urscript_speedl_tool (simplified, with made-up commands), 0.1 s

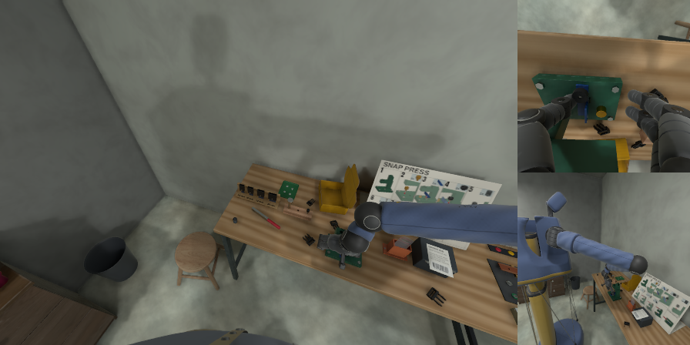R 328 840 377, 10 94 33, -94 -3 35, 84, tips 0 -56 177, 15 50 178, -15 50 178. Base. Camera 883, 0 70 71, 100 1 0

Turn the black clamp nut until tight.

speedl(in_tool([0.028, -0.004, -0.008, 0.00, 0.00, 0.00]), a=5)
rq_move(138)
set_thumb([0.000, 0.000, 0.000])
set_index([0.000, 0.000, 0.000])
set_middle([0.000, 0.000, 0.000])
set_base([0.000, 0.000, 0.00])
